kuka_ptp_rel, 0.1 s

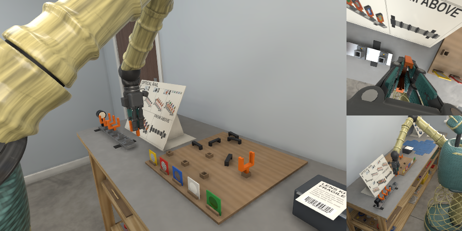R joints 131 18 43 111 -57 -52 89, 659 -17 981, -1 0 -100, -41 -91 1, 13. Torso joints 638. Base. Camera -7 -617 1284, 81 50 -30, 50 -86 -8

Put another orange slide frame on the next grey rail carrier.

PTP_REL {A1 -0.97, A2 -2.13, A3 1.20, A4 -2.25, A5 0.85, A6 -0.59, A7 0.39}
GRIP(0.0)
